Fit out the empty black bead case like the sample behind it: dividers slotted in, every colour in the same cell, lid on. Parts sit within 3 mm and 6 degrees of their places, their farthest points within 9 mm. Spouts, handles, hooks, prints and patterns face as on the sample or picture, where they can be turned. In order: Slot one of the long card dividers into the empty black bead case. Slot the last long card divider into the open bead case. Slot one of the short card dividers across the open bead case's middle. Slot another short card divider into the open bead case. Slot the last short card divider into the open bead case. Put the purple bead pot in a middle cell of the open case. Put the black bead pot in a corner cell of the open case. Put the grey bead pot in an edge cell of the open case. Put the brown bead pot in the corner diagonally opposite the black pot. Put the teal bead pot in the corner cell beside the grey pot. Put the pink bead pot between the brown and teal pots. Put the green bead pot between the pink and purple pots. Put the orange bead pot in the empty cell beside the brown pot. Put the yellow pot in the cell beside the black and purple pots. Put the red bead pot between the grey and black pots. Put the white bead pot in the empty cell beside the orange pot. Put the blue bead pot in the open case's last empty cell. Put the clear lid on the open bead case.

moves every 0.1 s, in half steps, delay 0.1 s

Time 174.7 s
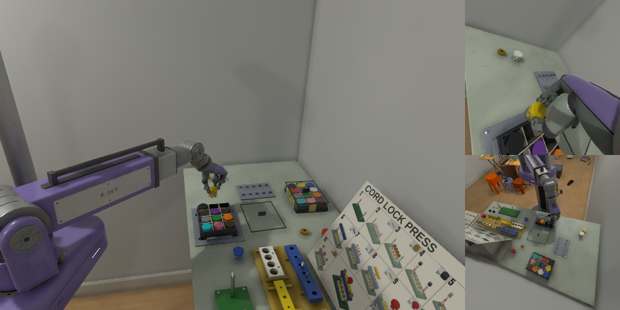C525 R484658509500600500565500576028t515523622i524566623m505566623r492528568l483530559e453607465

R503502472500488500500
hold
R500498498498500500500
hold
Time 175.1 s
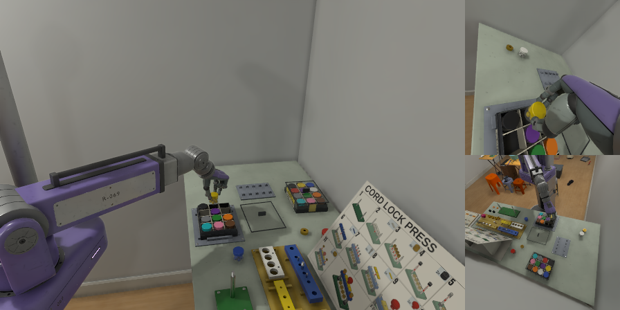C525 R485659502500600501557499582028t515523622i524566623m505566623r492528565l483531557e455607458

hold
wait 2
R498500498
hold
hold
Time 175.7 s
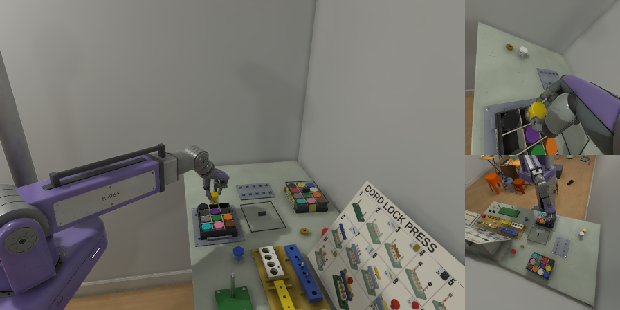C525 R485659502500600500557500582028t515523622i524566623m505566623r492528565l483531557e455607459

hold
R500508498
R500518500
R500526500500500498500
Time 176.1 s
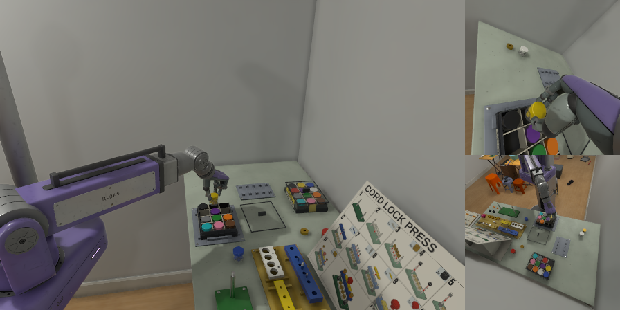C525 R485661502500600500557500582028t515523622i524566623m505566623r492528565l483531557e455608459

R500532500
R500534498
R500530498
R498516498
